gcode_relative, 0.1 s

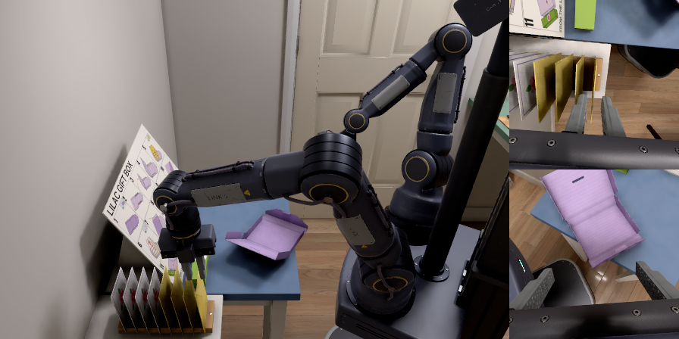R 324 -50 141, 22 52 -83, 92 -39 0, 110. L 412 402 159, -9 -6 -99, -84 -52 11, 19. Base. Camera -31 903 880, 42 -71 -56, -86 -52 1

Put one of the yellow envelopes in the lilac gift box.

T2 G91 G1 X-2.5 Y-0.9 Z-8.5 A0.2 B-0.7 C0.2 S18.6
